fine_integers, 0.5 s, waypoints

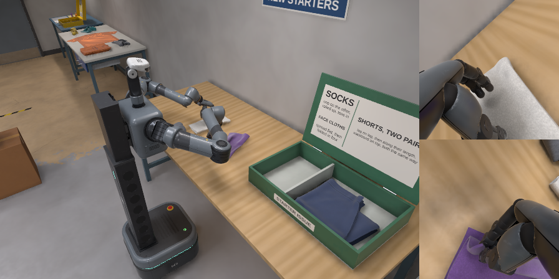R 423 -152 58, 15 -45 -88, -28 83 -47, 0, tips 16 34 123, 24 49 124, 6 47 124, -13 48 121. L 561 174 73, 0 1 -100, -100 1 0, 62, tips 16 -8 124, 27 -86 125, 6 -86 125, -16 -86 121. Base. Camera -310 -1376 1076, 40 72 -56, 85 -52 -6
42309,-15224,5842,-4807,29373,-7417,0,1581,3366,12308,2364,4903,12445,560,4669,12438,-1262,4768,12108,56055,17359,7301,-22021,22285,75,6155,1624,-790,12365,2711,-8582,12485,560,-8608,12459,-1610,-8616,12113,0,0,0

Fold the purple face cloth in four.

43301,-17080,8787,-4894,30465,-3739,0,2293,7353,10184,2161,2462,11129,560,3493,11733,-1279,4756,12104,56047,17362,7306,-22020,22278,81,6160,1632,-759,12364,2704,-8604,12485,560,-8629,12462,-1603,-8638,12114,0,-4,-3
